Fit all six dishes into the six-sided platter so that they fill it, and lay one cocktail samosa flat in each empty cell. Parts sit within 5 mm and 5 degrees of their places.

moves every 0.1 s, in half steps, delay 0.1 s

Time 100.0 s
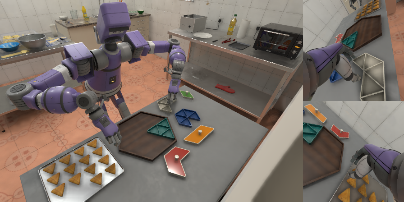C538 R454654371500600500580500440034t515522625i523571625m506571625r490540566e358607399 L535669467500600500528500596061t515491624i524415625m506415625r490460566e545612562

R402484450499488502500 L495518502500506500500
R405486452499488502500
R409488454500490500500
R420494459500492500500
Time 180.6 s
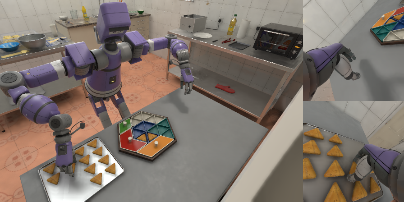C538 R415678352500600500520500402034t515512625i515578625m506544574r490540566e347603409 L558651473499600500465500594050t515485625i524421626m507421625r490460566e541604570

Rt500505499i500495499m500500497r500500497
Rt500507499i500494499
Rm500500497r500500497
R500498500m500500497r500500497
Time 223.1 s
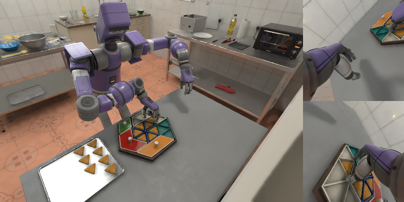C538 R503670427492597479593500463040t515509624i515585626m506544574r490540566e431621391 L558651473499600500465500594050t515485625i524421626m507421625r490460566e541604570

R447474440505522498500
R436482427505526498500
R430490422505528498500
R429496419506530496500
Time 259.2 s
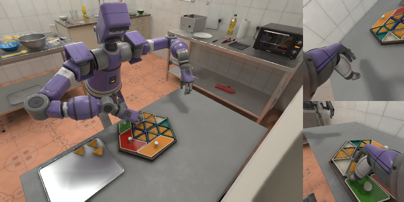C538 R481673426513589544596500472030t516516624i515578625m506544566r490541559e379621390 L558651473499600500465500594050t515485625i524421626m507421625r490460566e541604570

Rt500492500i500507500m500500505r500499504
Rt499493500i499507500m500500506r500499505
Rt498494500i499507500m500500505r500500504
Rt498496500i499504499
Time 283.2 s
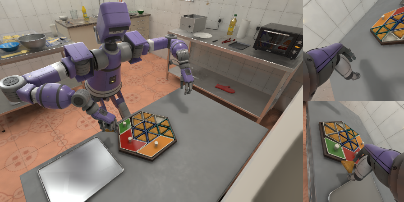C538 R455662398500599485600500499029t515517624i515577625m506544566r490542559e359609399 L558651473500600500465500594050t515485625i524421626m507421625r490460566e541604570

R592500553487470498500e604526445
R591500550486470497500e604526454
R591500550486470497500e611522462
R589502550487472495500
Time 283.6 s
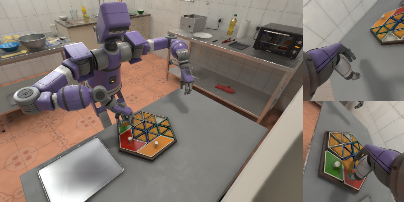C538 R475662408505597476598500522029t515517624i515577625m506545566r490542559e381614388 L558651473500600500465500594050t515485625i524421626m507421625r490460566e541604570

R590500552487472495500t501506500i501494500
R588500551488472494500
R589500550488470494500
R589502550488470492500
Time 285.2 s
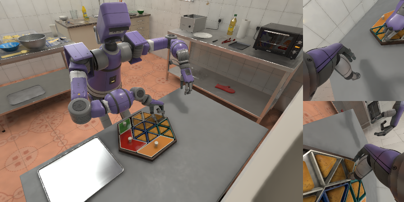C538 R517673431528589465578500563027t515518625i516576625m506545566r490542559e424626390 L558651473499600500465500594050t515485625i524421626m507421625r490460566e541604570

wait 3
Rt500504499i500497499
Rt500501500i500499500
Rt500499500i500501500
Rt500498500i500501500
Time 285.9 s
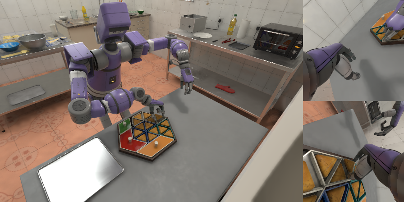C538 R517673431528589465578500563028t515517625i515576625m506545566r490542559e424626390 L558651473499600500465500594050t515485625i524421626m507421625r490460566e541604570

Rt500498500i500502500
Rt500498500i500503500
Rt500495500i500507500m500500501r500500501
Rt500495500i500508500m500499504r500499504
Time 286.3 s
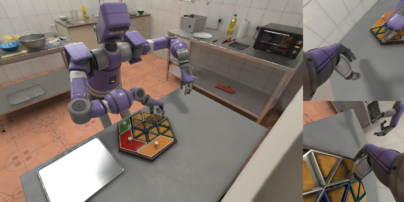C538 R517673431528589465578500563033t515514625i515579625m506545566r490542559e424626390 L558651473499600500465500594050t515485625i524421626m507421625r490460566e541604570

Ri500506500m500500505r500499505
Ri500501500m500500505r500499505
Ri500499500m500500504
R499492502i500498500
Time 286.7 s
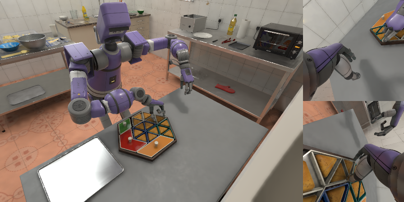C538 R517673431528589465578500563039t515510625i515584625m506544573r490540565e424626390 L558651473499600500465500594050t515485625i524421626m507421625r490460566e541604570

R497482505504500502500r500500501
R489476512510498507500m500500501
R482476518516498513500
R477484524523498516500
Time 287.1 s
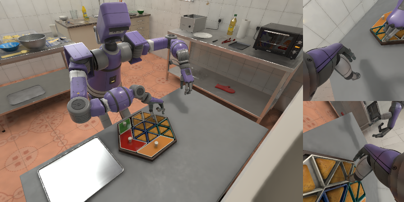C538 R514669434524593472577499564038t515510625i515583625m506544574r490540566e424622389 L558651473499600500465500594050t515485625i524421626m507421625r490460566e541604570

R475490528528498516500
R472496529530498515500e487494495
R472500529531496514500
R476504526528496512500
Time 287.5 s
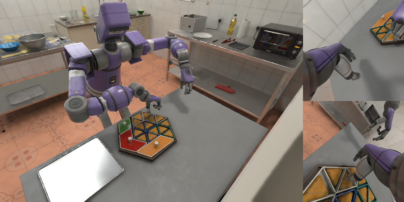C538 R508668441514599492576494565038t515510625i515583625m506544574r490540566e421621388 L558651473499600500465500594050t515485625i524421626m507421625r490460566e541604570

R479506523526496511500
R486508515520498505500
R489512508513498500500
R496514503507500499500
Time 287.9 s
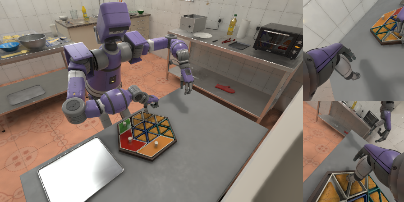C538 R504669445510599507575488565038t515510625i515583625m506544574r490540566e418625388 L558651473499600500465500594050t515485625i524421626m507421625r490460566e541604570

R499514502
R500512500
R500508500
R500506500
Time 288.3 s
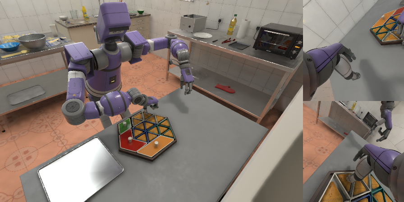C538 R504671445510599509575487564038t515510625i515583625m506544574r490540566e418626389 L558651473499600500465500594050t515485625i524421626m507421625r490460566e541604570

hold
R498504499t500501500
R495504497
R494502499t499501499
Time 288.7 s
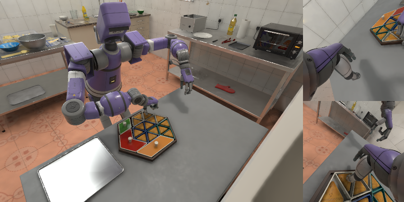C538 R504672445510599508575487565037t515512625i515583625m506544574r490540566e417626389 L558651473499600500465500594050t515485625i524421626m507421625r490460566e541604570

R494502499
Rt500499500
Rt500498500
hold
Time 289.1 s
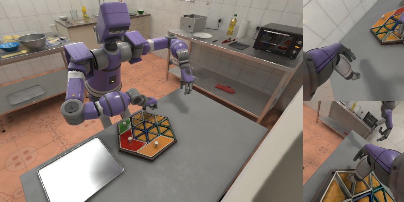C538 R503672445510599509575487564036t515512624i515583625m506544574r490540566e417626388 L558651473499600500465500594050t515485625i524421626m507421625r490460566e541604570

Rt500497500
R500496500
R500488500
R500480500
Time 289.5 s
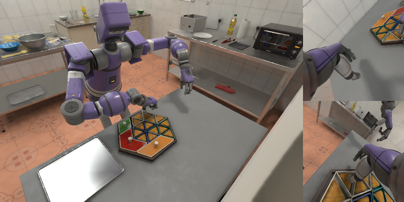C538 R503671445510599509575487564039t514510624i515583625m506544574r490540566e417626388 L558651473499600500465500594050t515485625i524421626m507421625r490460566e541604570

R498476499t501501500
R500484500
hold
hold
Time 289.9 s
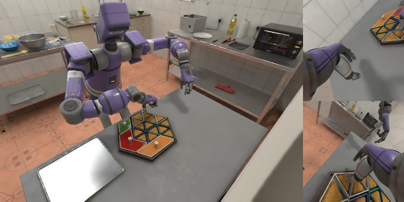C538 R503668445510599509575487564038t515511624i515583625m506544574r490540566e417624388 L558651473499600500465500594050t515485625i524421626m507421625r490460566e541604570

hold
R504500488
R510500476
R519500454
R527500433e501492498
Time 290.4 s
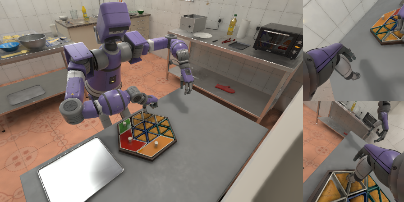C538 R505668441510599509575487565038t515511624i515583625m506544574r490540566e416624388 L558651473499600500465500594050t515485625i524421626m507421625r490460566e541604570

R534500419e507492499
R537502413e517496502
R534504419
R528506427
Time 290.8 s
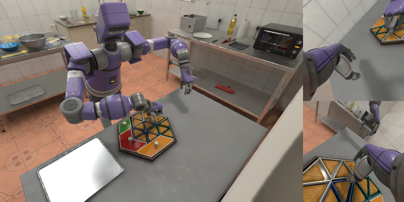C538 R512668423510599509575487565038t515511624i515583625m506544574r490540566e419623388 L558651473499600500465500594050t515485625i524421626m507421625r490460566e541604570

R520510447
R513512471
R506512488
R502510496
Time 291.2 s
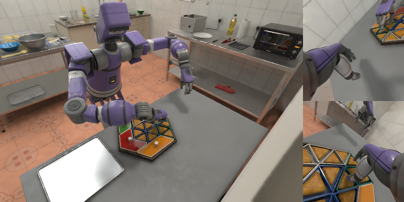C538 R516670414510599509575487565038t515511624i515583625m506544574r490540566e422625389 L558651473499600500465500594050t515485625i524421626m507421625r490460566e541604570

R500510500
R500508500
R500506500
hold
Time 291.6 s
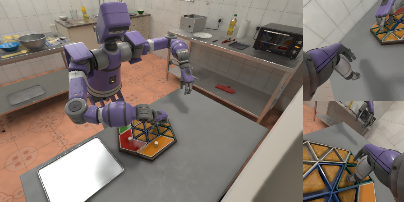C538 R516672413510599509575487565038t515511624i515583625m506544574r490540566e422626389 L558651473499600500465500594050t515485625i524421626m507421625r490460566e541604570

R499504502
R498502504t500500501
R497502505t500500501
R497502505t500500501
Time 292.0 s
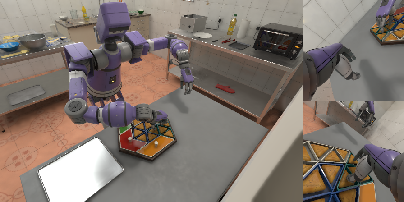C538 R516672414510599508575487565038t515511624i515583625m506544574r490540566e421626389 L558651473499600500465500594050t515485625i524421626m507421625r490460566e541604570

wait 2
Rt501500500
hold
R500496500t502500500
R500490500
R500480500
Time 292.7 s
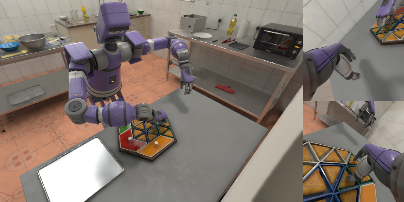C538 R515671415509599508575487565038t515511625i515583625m506544574r490540566e421625389 L558651473499600500465500594050t515485625i524421626m507421625r490460566e541604570

R500476500
R500484500t500500499
hold
hold
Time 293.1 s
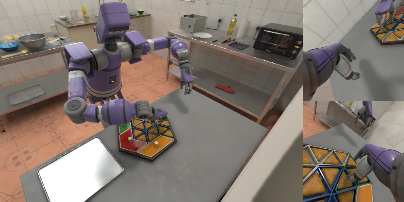C538 R515668414510599508575487564038t516511624i515583625m506544574r490540566e421624389 L558651473499600500465500594050t515485625i524421626m507421625r490460566e541604570

hold
R498488499499500502500
R493474496496502504500
R474462485495510506500e475464487
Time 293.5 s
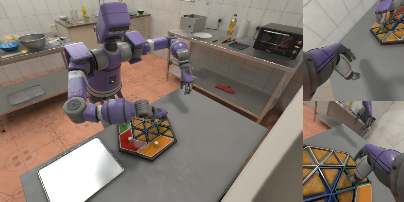C538 R515665414508599507576489564038t516511624i515583625m506544574r490540566e421622388 L558651473499600500465500594050t515485625i524421626m507421625r490460566e541604570

R453456469496518507500e451458482
R434462458499524506500
R421472451499528506500
R413478445496532507500
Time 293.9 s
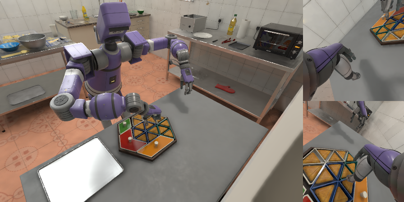C538 R501657406505600504586494550038t516511624i515583625m506544574r490540566e406615385 L558651473499600500465500594050t515485625i524421626m507421625r490460566e541604570

R413486445496532507500
R411490442496534507500e404476508
R413492442497534505500e405476515
R412492444498534504500
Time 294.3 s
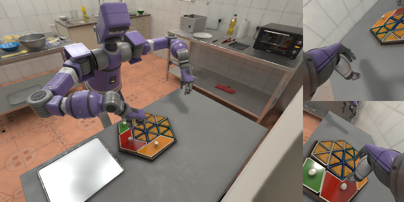C538 R482654393501600501596499527038t516511624i515583625m506544574r490540566e385610387 L558651473499600500465500594050t515485625i524421626m507421625r490460566e541604570

R410492443499532502500
R412492444499532502500
R411492442499534502500
R413492442500534500500
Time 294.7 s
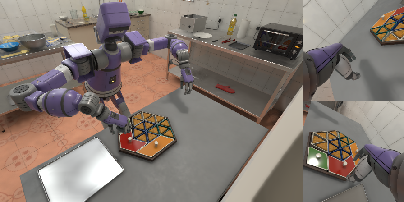C538 R463653381500600500600500502038t516511624i515583625m506544574r490540566e366608394 L558651473499600500465500594050t515485625i524421626m507421625r490460566e541604570

R409490441500534500500
R408492442502534501500
R412494444502532501500
R413492442499532502500
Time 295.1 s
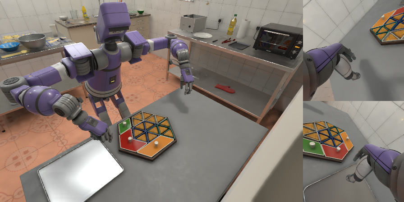C538 R443651368501600501597500477038t516511624i515583625m506544574r490540566e352604404 L558651473499600500465500594050t515485625i524421626m507421625r490460566e541604570

R415494446499532502500
R419498448500530500500
R430500456500526500500
R451504468499520502500
